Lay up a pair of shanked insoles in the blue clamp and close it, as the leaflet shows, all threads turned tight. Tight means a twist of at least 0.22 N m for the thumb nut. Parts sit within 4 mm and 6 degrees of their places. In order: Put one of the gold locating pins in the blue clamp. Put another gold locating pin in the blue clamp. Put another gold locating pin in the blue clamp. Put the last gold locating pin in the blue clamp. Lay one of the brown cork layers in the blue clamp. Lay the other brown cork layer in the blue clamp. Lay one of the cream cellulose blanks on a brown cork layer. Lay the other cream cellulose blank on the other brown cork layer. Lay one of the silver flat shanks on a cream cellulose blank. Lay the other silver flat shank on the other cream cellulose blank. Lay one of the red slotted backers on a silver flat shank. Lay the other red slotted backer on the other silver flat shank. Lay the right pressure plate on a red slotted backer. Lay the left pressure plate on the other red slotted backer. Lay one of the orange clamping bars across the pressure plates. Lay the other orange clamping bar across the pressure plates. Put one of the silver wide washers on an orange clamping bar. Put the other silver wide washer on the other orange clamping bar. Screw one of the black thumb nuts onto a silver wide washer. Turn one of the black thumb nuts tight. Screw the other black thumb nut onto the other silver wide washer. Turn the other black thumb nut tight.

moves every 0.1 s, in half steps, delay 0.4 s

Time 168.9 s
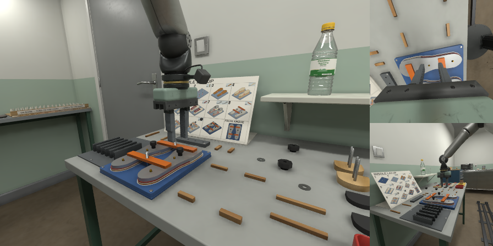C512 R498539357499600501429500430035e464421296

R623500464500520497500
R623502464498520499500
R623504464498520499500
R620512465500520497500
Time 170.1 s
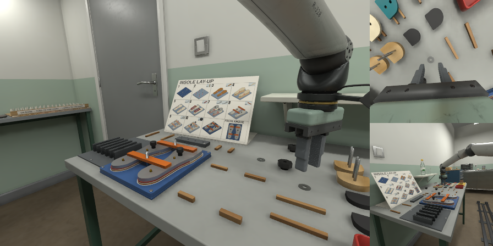C512 R566553336499600501408499461035e489465297

hold
R500512500
R499526502e504518495
R499528502
R500520500
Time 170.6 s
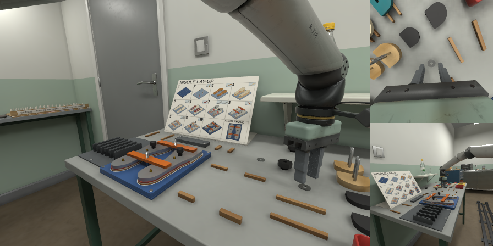C512 R566558337500600500408500461035e490469298

R500510500
hold
R500500500
hold
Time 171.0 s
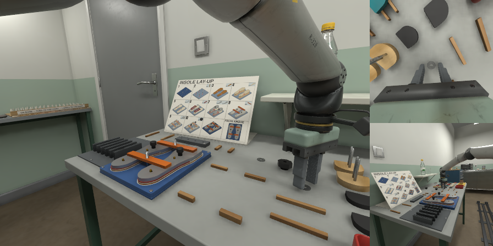C512 R566562337500600500408500461035e491472298

R500500500500500500484
hold
hold
R500500500500500500495
hold
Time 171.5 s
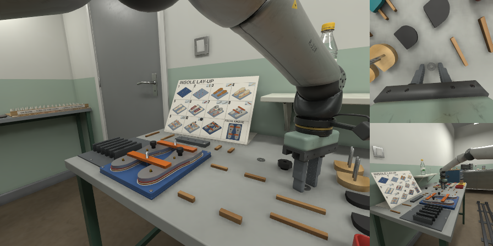C512 R566563337500600500408500461035e491473298

hold
R500496500
R500476500
R500450500
R496418502
R487400510
R460410527
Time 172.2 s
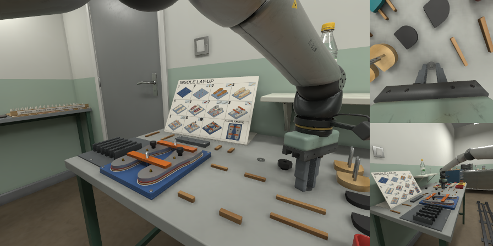C512 R566563337500600500408500461022e491473298

R430438549
R412468563
R404488567e471440508
R400500569
